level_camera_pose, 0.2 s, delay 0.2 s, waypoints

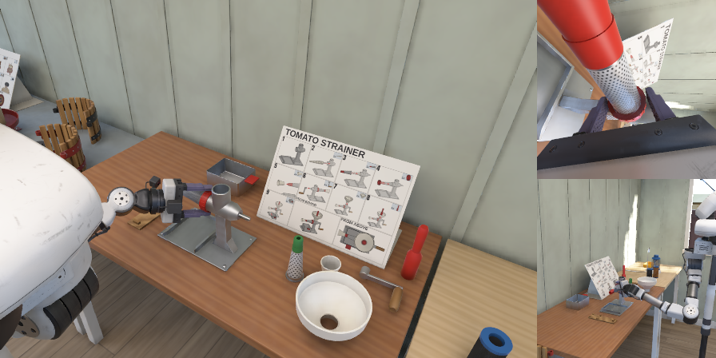R -146 664 850, 93 20 32, 13 -97 22, 65. Base. Camera 814, 2 57 82, 100 -4 0
R464666463593520532513403522065 B500500500

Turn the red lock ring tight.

R463666462578562508542439568065
